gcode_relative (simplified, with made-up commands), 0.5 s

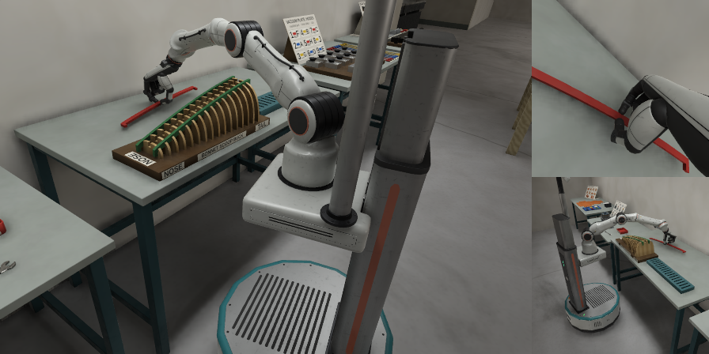R 812 -368 820, -3 0 -100, 100 -5 -3, 3, tips 24 49 154, 26 82 157, 9 64 89, -15 61 79, -31 59 72. Base. Camera -116 890 1381, 28 -81 -51, -93 -35 6

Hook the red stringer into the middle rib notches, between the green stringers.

G91 G1 X-6.7 Y-8.5 Z23.1 A0.0 B0.0 C0.0 S0.0
